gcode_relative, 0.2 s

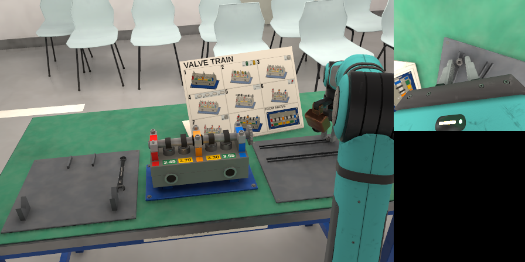R 772 -191 808, 0 0 -100, -81 -59 0, 27. Camera -269 224 1500, 85 3 -53, 0 -100 -5

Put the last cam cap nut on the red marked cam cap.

G91 G1 X0.1 Y0.2 Z0.4 A0.0 B0.0 C0.0 S1.3
